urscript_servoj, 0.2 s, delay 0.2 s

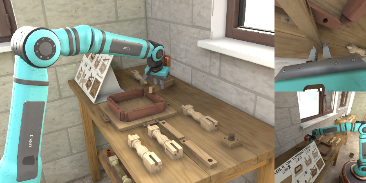R joints -31 14 95 11 50 -22, 734 441 62, 23 31 -92, -74 67 4, 17. Base. Camera 333 -767 570, 21 90 -39, 97 -25 -7
servoj([-0.5388, 0.2425, 1.6582, 0.1926, 0.8725, -0.3864])
rq_move(217)
set_base([0.000, 0.000, 0.0000])

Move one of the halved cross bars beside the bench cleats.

servoj([-0.4446, 0.2829, 1.6257, 0.5546, 1.0211, -0.4758])
rq_move(237)
set_base([0.000, 0.000, -0.0002])
